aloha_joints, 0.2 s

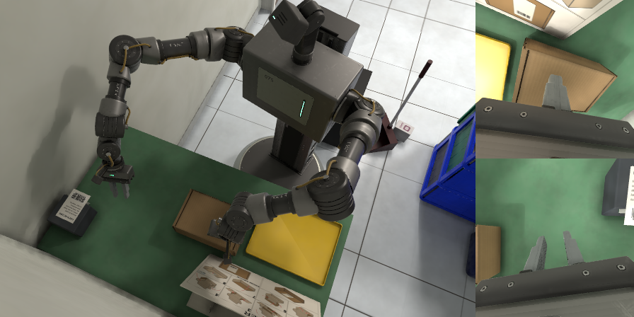R joints 109 35 -125 79 -43 14 -68, 701 -292 139, 38 25 -89, 48 -87 -4, 30. L joints 114 11 -127 83 -45 29 11, 604 88 135, 2 -23 -97, 38 -90 22, 0. Torso joints 676. Base. Camera 795 307 1310, -35 -27 -90, -60 80 -1
[1.983, 0.195, -2.222, 1.455, -0.791, 0.504, 0.192, 0.00, 1.911, 0.617, -2.174, 1.381, -0.744, 0.238, -1.183, 0.27, 0.676, 0.000, 0.000, 0.000]

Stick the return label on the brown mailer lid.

[1.967, 0.212, -2.209, 1.426, -0.807, 0.524, 0.020, 0.00, 1.905, 0.669, -2.200, 1.355, -0.668, 0.172, -1.649, 0.27, 0.675, 0.000, 0.000, 0.000]
